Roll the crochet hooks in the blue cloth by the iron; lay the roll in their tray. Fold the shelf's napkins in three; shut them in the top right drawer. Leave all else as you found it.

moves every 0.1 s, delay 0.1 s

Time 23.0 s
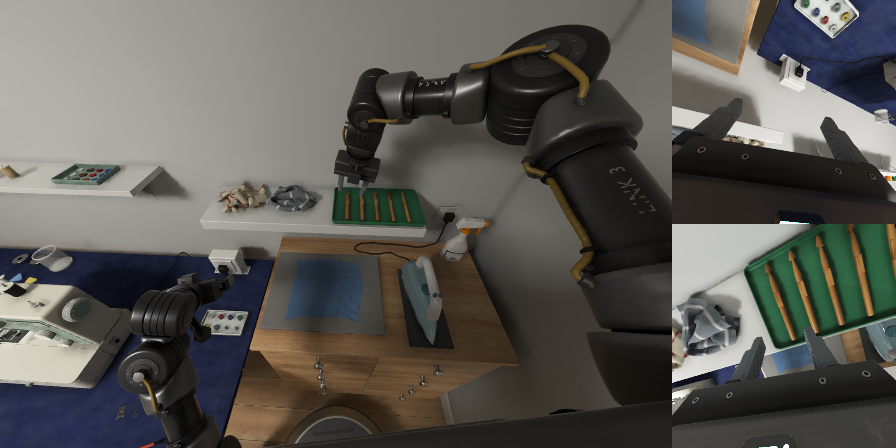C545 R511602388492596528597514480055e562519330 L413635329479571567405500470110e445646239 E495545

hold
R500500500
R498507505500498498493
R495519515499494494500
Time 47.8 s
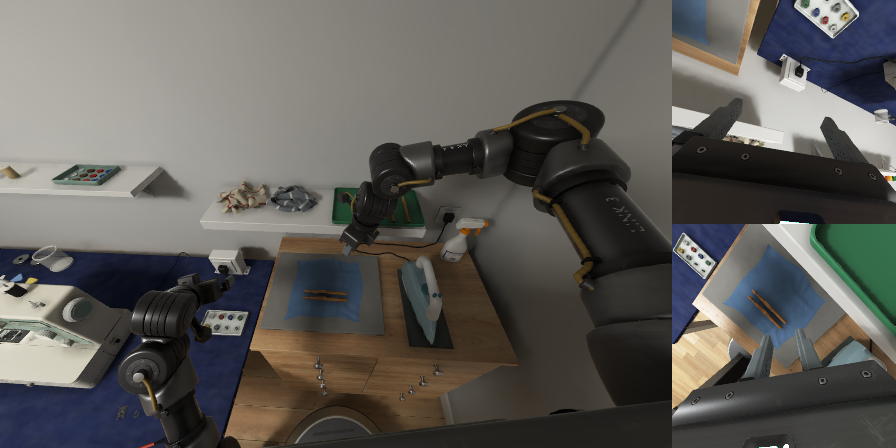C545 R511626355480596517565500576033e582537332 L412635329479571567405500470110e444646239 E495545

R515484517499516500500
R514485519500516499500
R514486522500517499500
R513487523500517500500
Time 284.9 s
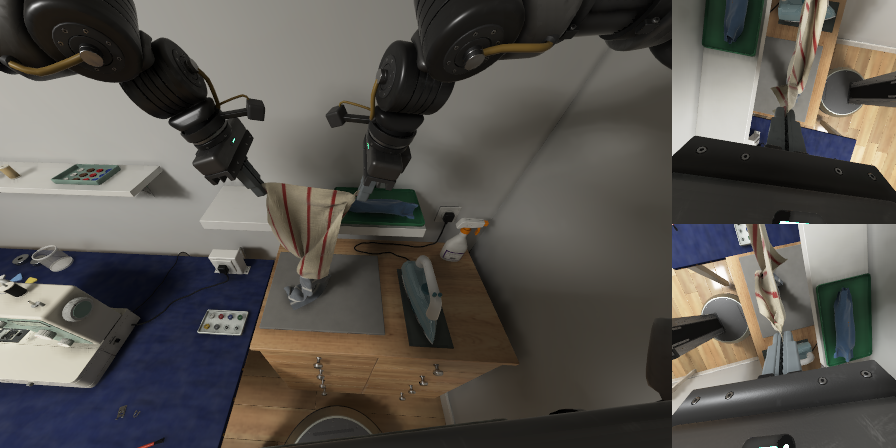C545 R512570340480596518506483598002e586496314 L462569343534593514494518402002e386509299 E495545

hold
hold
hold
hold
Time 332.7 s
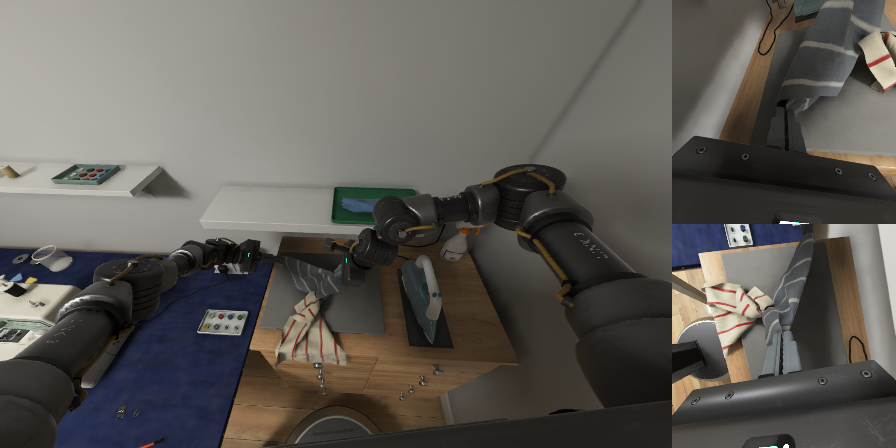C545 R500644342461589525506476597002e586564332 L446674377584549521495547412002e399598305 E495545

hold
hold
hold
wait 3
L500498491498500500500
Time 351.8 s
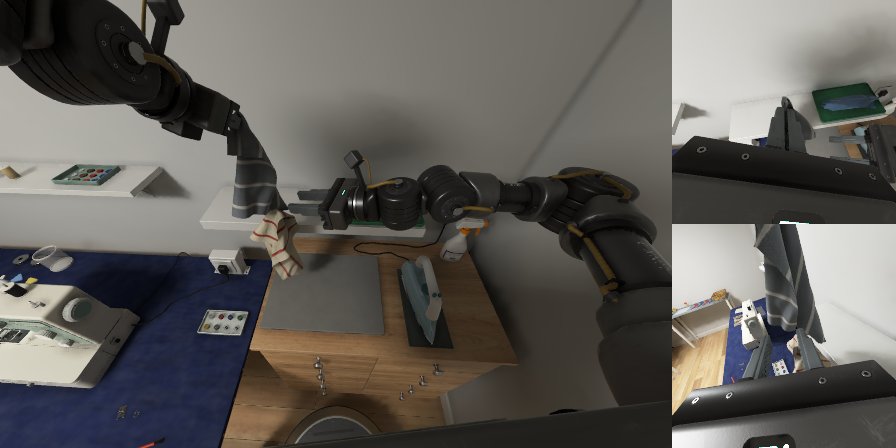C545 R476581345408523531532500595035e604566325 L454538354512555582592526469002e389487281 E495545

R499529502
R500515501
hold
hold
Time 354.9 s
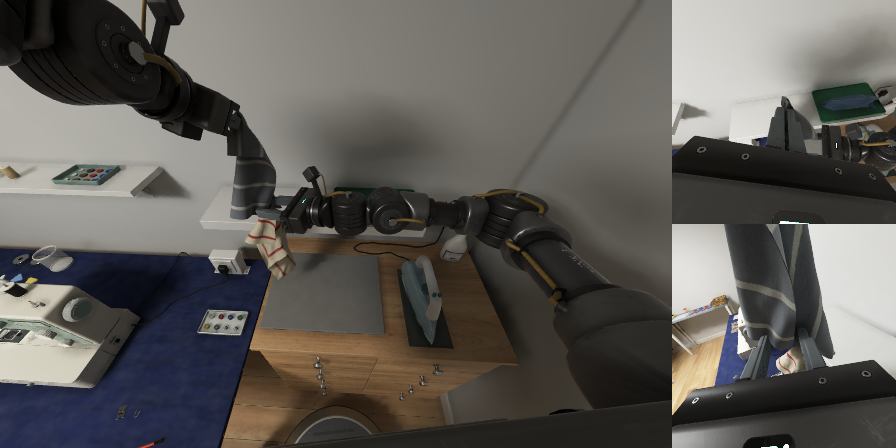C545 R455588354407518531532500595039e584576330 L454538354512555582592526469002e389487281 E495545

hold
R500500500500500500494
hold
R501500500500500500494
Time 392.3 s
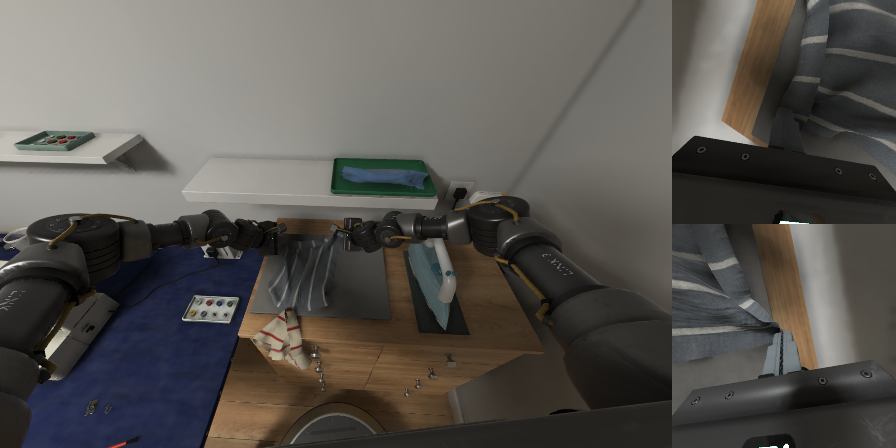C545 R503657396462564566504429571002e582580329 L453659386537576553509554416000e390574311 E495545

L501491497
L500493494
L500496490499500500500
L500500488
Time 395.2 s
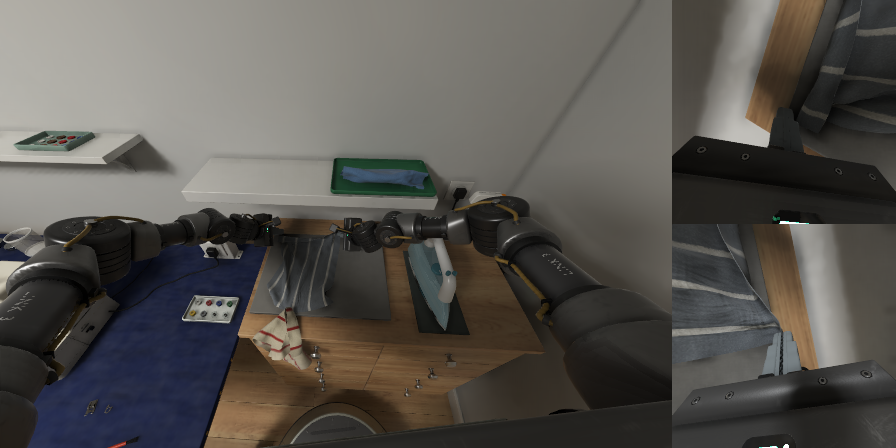C545 R503657396462564566504429571002e581580329 L446658399537571561507563423000e392576311 E495545

L487493490503505501500
L491494485502504502523
L496494480502503503500
L498495477501502503504
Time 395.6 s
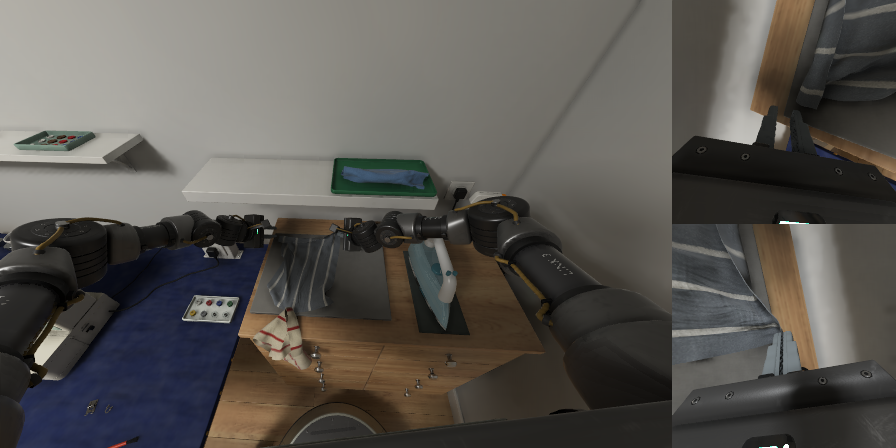C545 R503657396462564566504429571002e582580329 L440655394540569561501566425023e382573306 E495545

L502498477501502502500
L507498480500502502503
L510499486500501502500
L510499490
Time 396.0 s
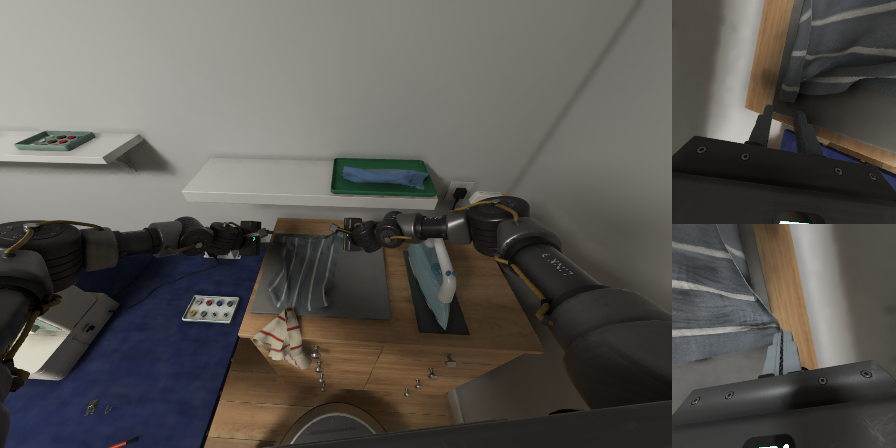C545 R503657397462564566504429571002e582580330 L442654385539569561496567426030e379571304 E495545

L507500494
hold
hold
hold
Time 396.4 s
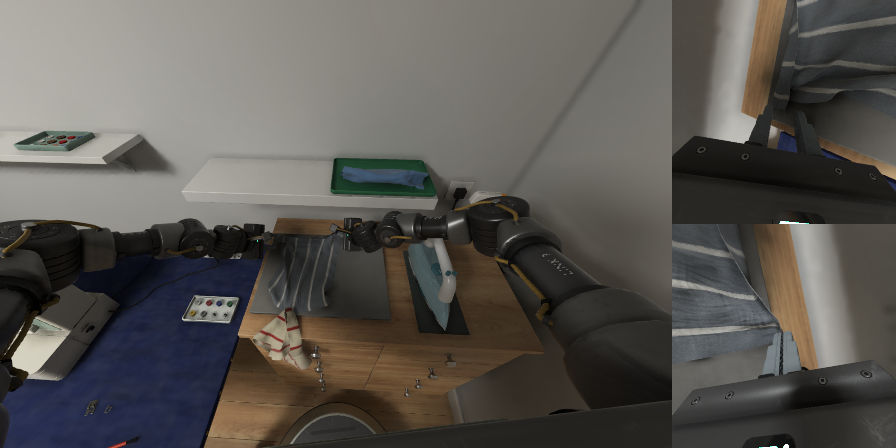C545 R503657396462564566504429571002e581580329 L444654383538570561496567426030e378571304 E495545

L501503501499498503500
L502505503499496506500
L504507505499494508500
L503507507499492509500
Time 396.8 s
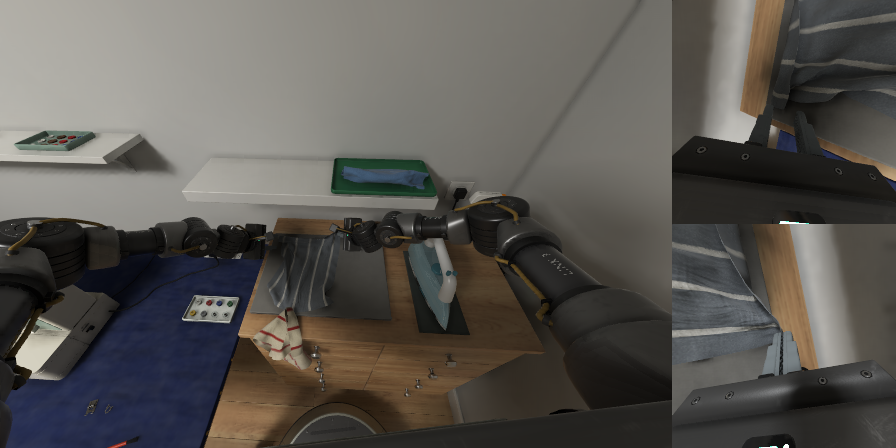C545 R503657396462564566504429571002e582580329 L444655384532572561495566425030e382571307 E495545

L503506510499493508500
L502503512499496505500
L501501512499498503500
L501500512
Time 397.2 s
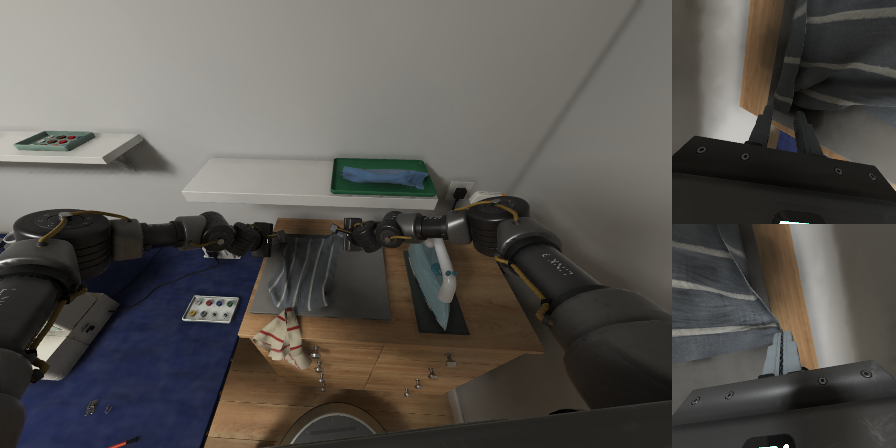C545 R503657396462564566504429571002e581580329 L445658388521575562495564424030e390571311 E495545

L501500510
L501500508
hold
hold
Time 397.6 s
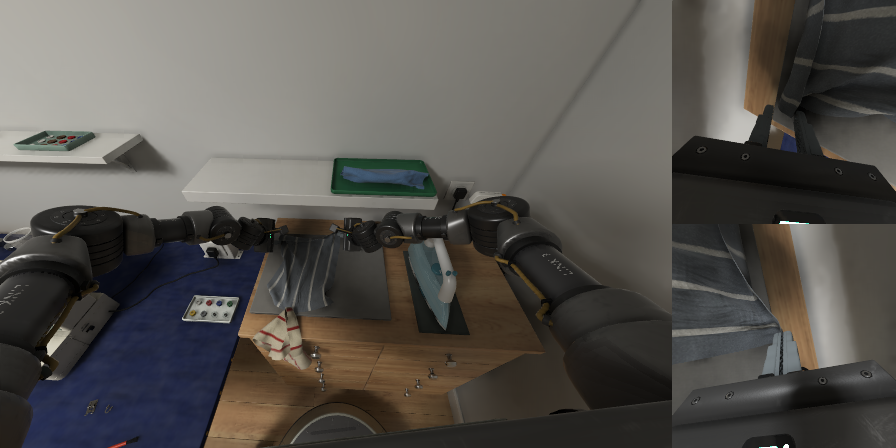C545 R503657396462564566504429571002e582580329 L446658392520576562495564423030e392571312 E495545

hold
hold
L500498501
L501497502
L502495503
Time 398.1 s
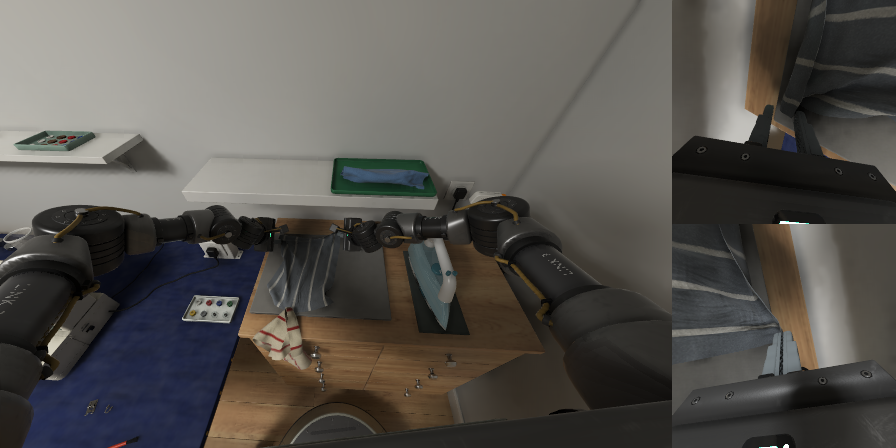C545 R503657396462564566504429571002e582580329 L446657393520576562495564423030e392571313 E495545

L502495503
L502494504
L502494504
L501495503
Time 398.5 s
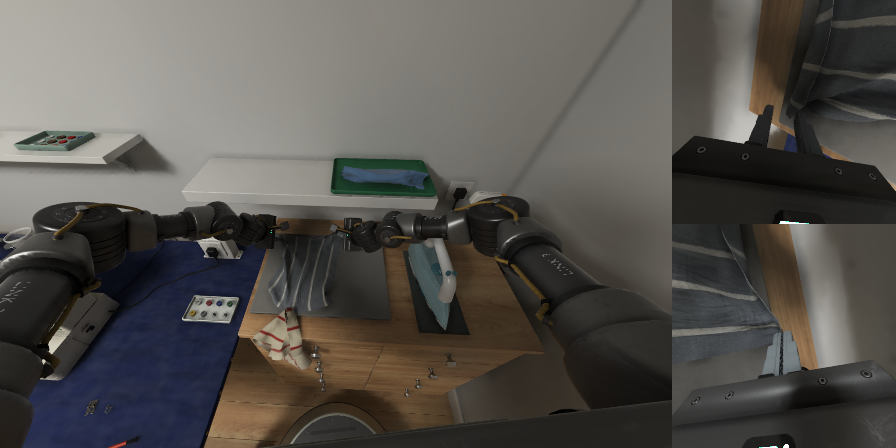C545 R503657396462564566504429571002e582580329 L447655394520576562495564423030e393570313 E495545

L501496502
hold
L500499501
hold
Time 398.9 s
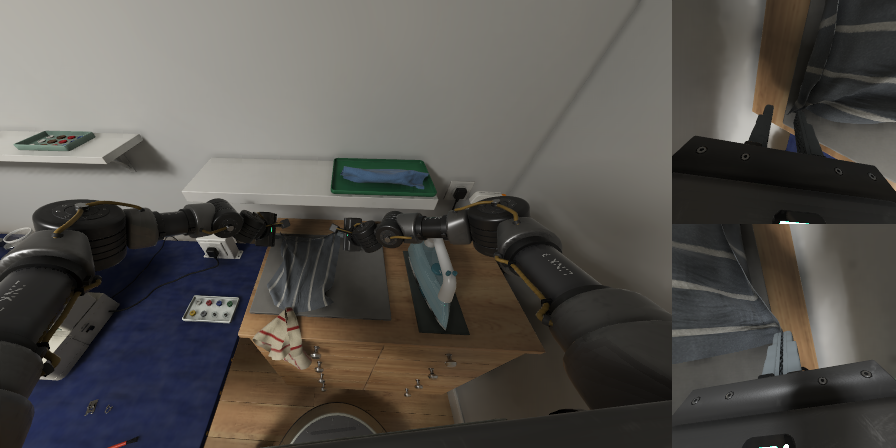C545 R503657396462564566504429571002e582580329 L447654395520576562495564423030e394569314 E495545

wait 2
L501502500
L502504501
L502505501
L502505501500500500497
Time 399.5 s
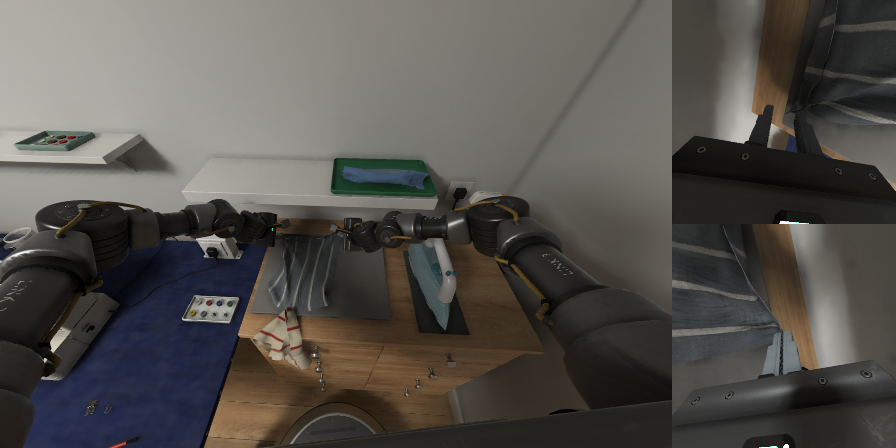C545 R503657396462564566504429571002e582580330 L447655395520576562495564423030e394570314 E495545

L502505501
L502505501
hold
hold
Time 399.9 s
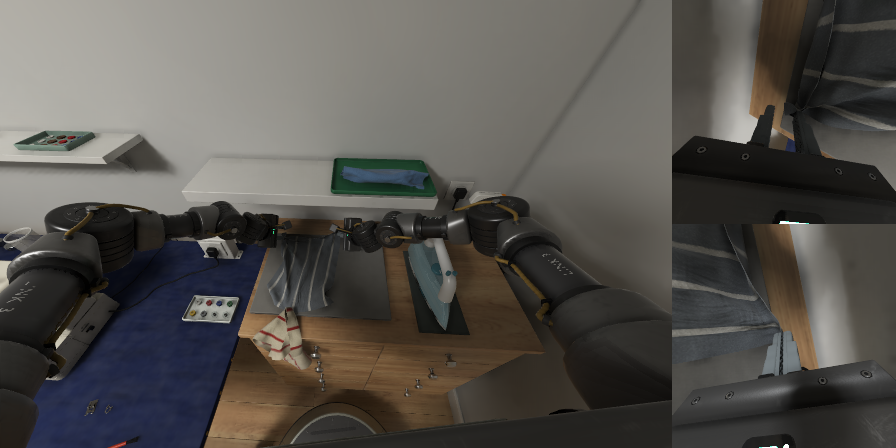C545 R503657396462564566504429571002e582580329 L448657396520576562495564423027e396572314 E495545

L500500500
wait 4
L500501500500500500495
hold
L500501500500500500494
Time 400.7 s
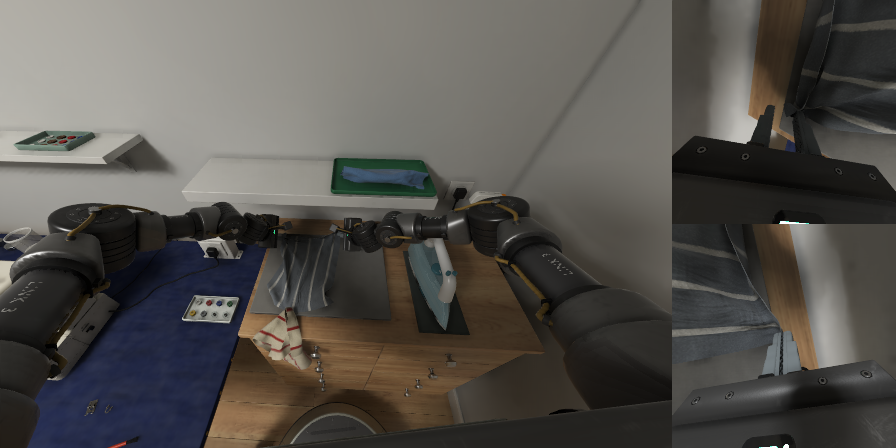C545 R503657396462564566504429571002e582580329 L448658396520576562495564423022e396572314 E495545

L500501500500500500494
L500501500
L500501500500500500494
L500501500
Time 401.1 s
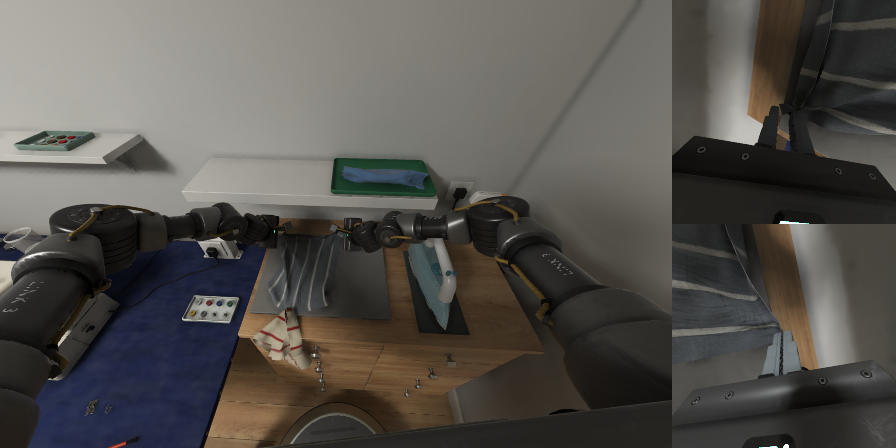C545 R503657396462564566504429571002e582580329 L448658396520576562495564423010e396572314 E495545

L500501500500500500497
hold
L500500500500500500504
L500500500500500500497
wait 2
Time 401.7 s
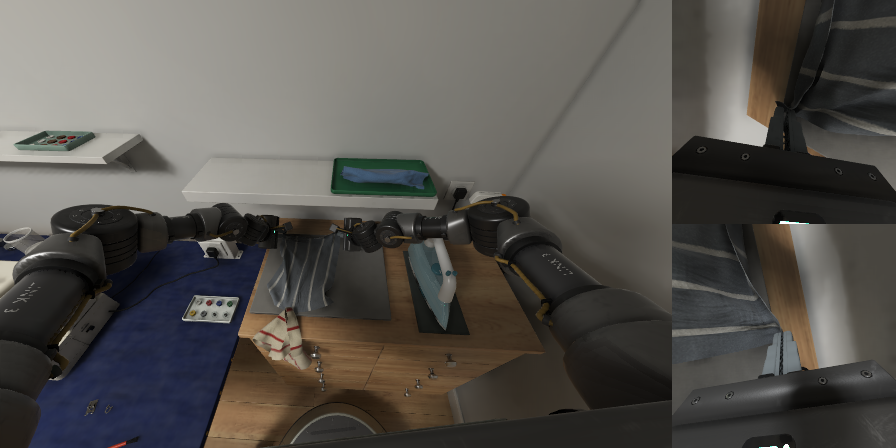C545 R503657396462564566504429571002e582580329 L448658396520576562495564423004e397572314 E495545

L501500500
hold
L500500500
hold
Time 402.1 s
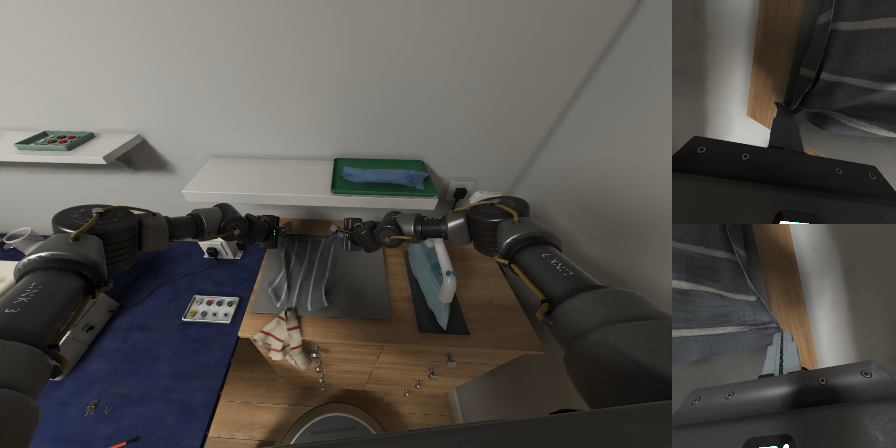C545 R503657396462564566504429571002e582580329 L448659396520576562495564423000e397572314 E495545

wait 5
L499496496500500500506
L498492493500499499507
L498492494500496496500
L499496495499492493504
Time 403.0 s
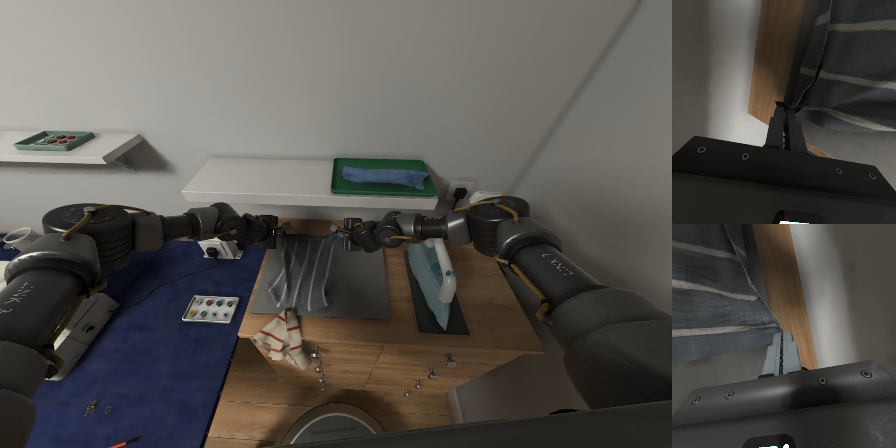C545 R503657396462564566504429571002e581580329 L448656394520576562497564423004e395571314 E495545

L500499497499489490500
L501499498499488489503
L501499499499488489500
L501499498499488489500
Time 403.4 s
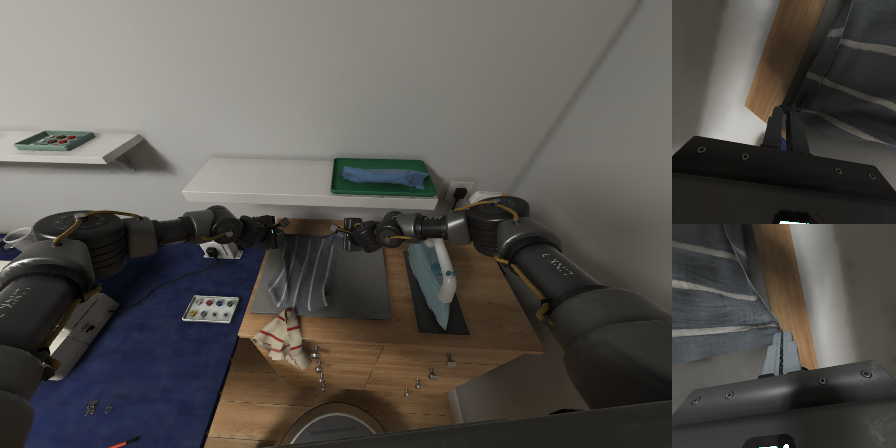C545 R503657396462564566504429571002e582580329 L448656393521574564518562423008e392573312 E495545

L501499499499487489500
L501499499499487489503
L501499499499488489500
L501499500499488489500
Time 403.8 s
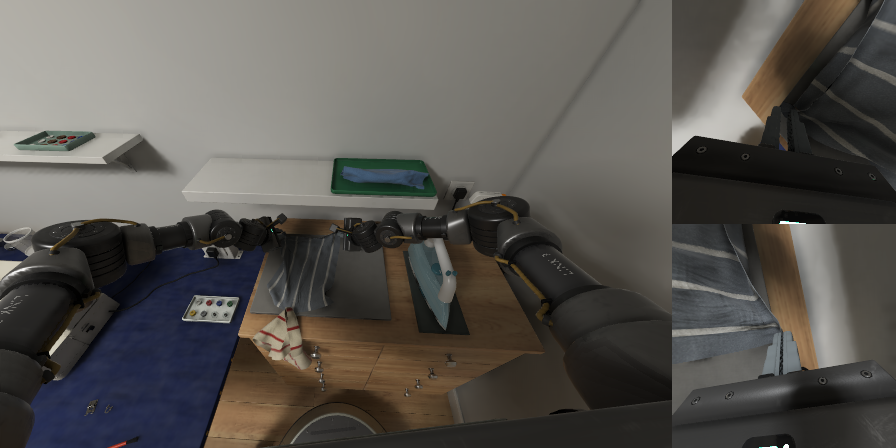C545 R503657396462564566504429571002e582580329 L448655393520571567543555429011e389578309 E495545

L501500499499488489500
L501499499499488489503e498506497
L500499499499487489500
L500500499499487489500
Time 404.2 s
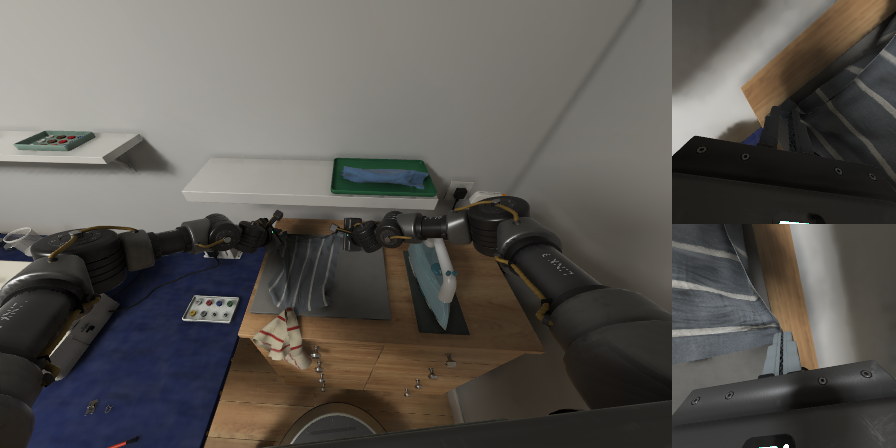C545 R503657396462564566504429571002e582580329 L448655393519569569564545437014e389581308 E495545

L500500498499488489500
L500499499499488489504
L501500499499488489500
L501500499499488489500
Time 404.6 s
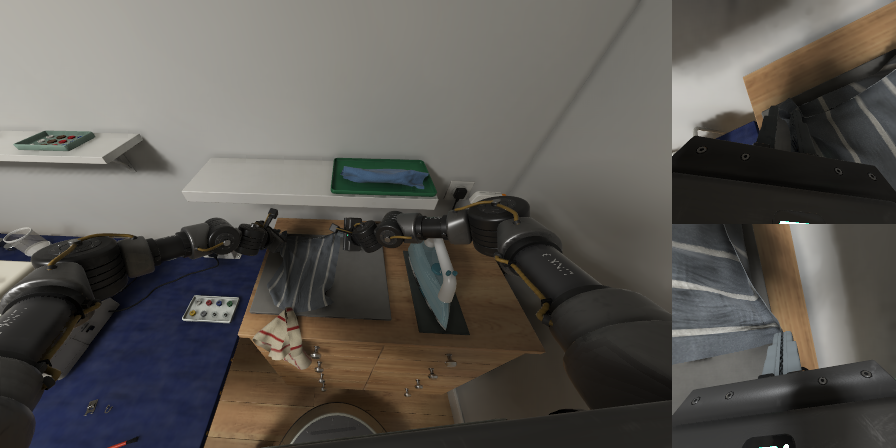C545 R503657396462564566504429571002e582580329 L448655392518568571580532450018e388585306 E495545

L501500498499488489500
L500499498499487489504
L500500498499487489500
L500500499499488489500
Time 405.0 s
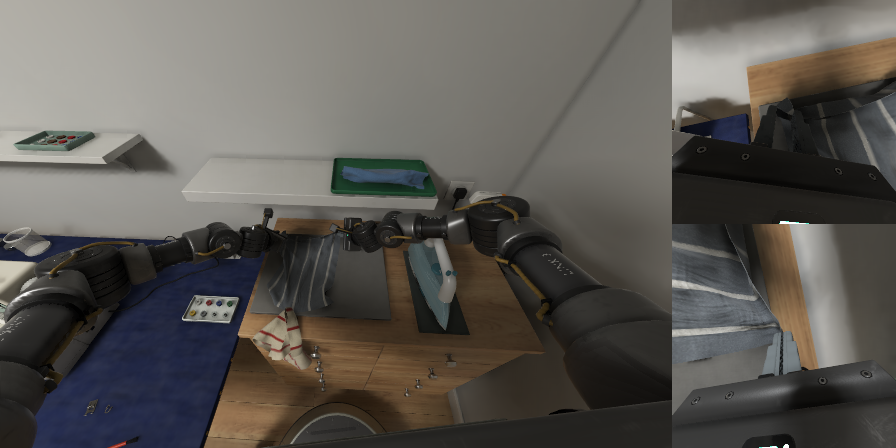C545 R503657396462564566504429571002e582580329 L449655391515566573592517465022e387589304 E495545

L500501499499489489500
L500500499499489489500
L500500499499490491500
L500500499499493494503
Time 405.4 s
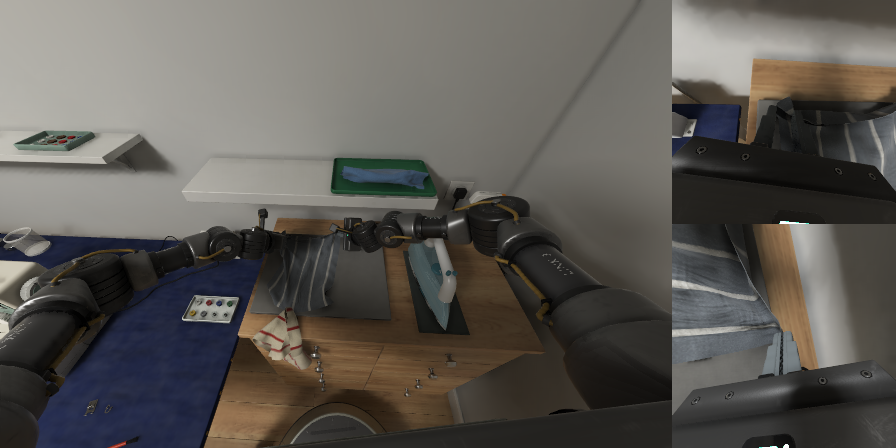C545 R503657396462564566504429571002e582580329 L448655391513566574598502480022e388592302 E495545

hold
L501500499500499499500
hold
hold
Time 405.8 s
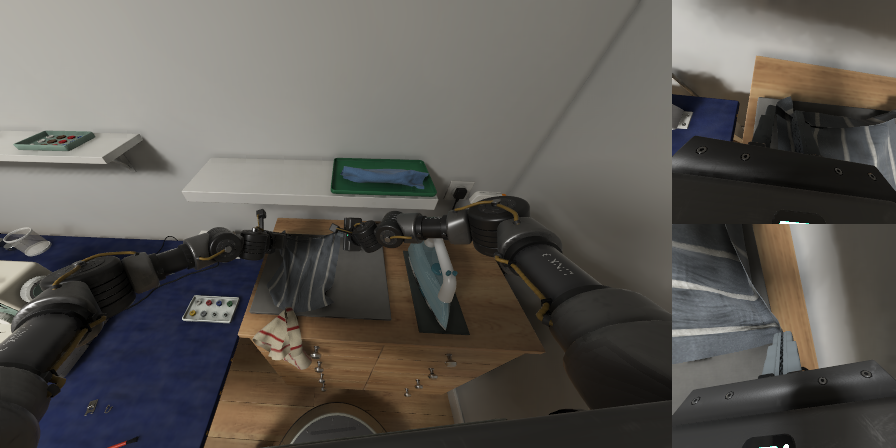C545 R503657396462564566504429571002e582580329 L449655391513565575599499483025e388593302 E495545

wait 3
L501502504500500500505
L502503509500500500510
L503505511
L502506510
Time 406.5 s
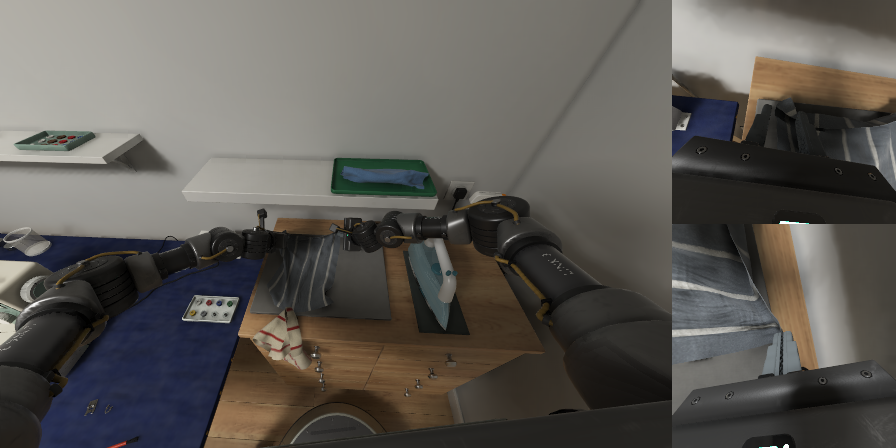C545 R503657396462564566504429571002e582580330 L449656393513565575599499483035e390593303 E495545

L501507509
L501506507
L500504504
hold
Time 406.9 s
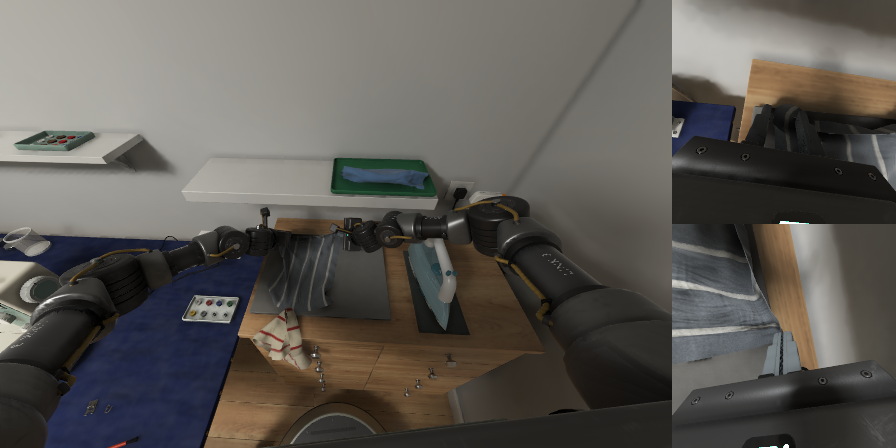C545 R503657396462564566504429571002e582580329 L450659397513565575599500483035e393594304 E495545

L500500500
hold
hold
L500500500500500500494
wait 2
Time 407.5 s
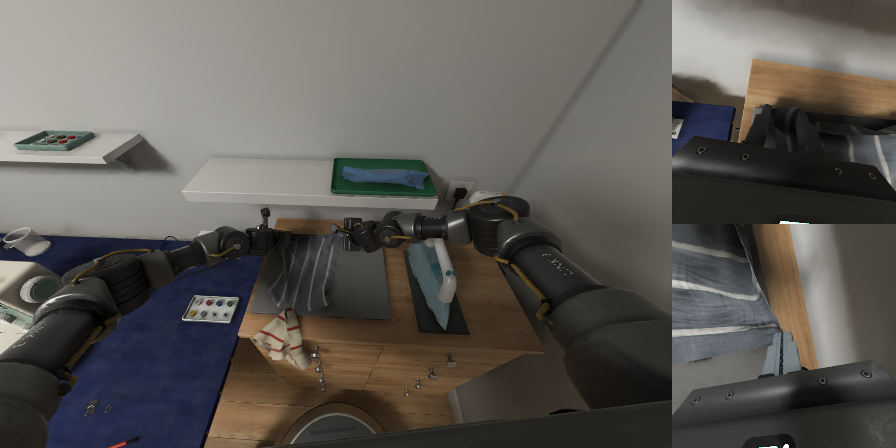C545 R503657396462564566504429571002e582580329 L450659397513565575599499483029e393594304 E495545

hold
L500500500500500500494
L499500500
hold
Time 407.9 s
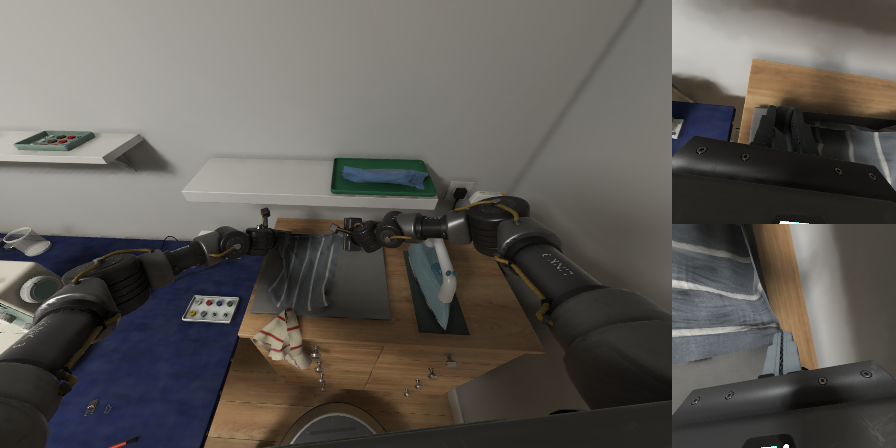C545 R503657396462564566504429571002e582580329 L450659397513565575599499483023e393594304 E495545

hold
L500500500500500500494
hold
L500500500500500500494
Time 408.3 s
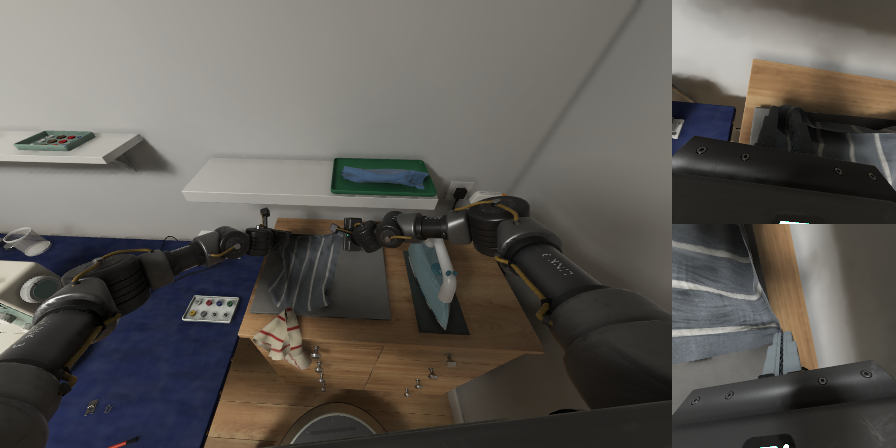C545 R503657396462564566504429571002e582580329 L449659397513565575599499483017e393594304 E495545

hold
L499499500500500500497
hold
L499500500500500500497
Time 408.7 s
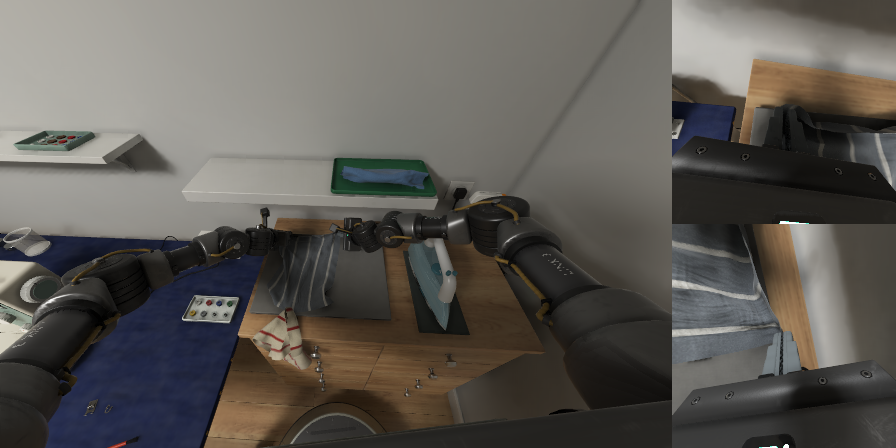C545 R503657396462564566504429571002e582580329 L449659397513565574599499483006e393594304 E495545

L500500500
hold
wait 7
L502498499500500500508
L503497499500500500516
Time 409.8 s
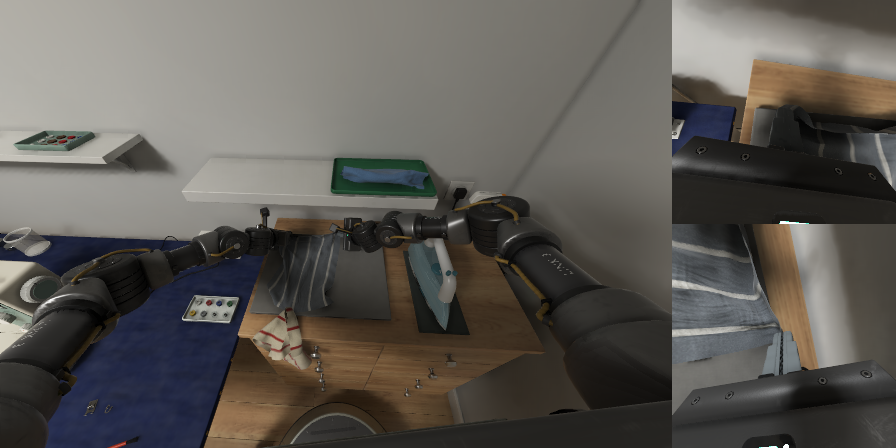C545 R503657396462564566504429571002e582580329 L449659397513565574599499483000e393594304 E495545

L504496500
L505496500500500500525
L505497500
L503500500
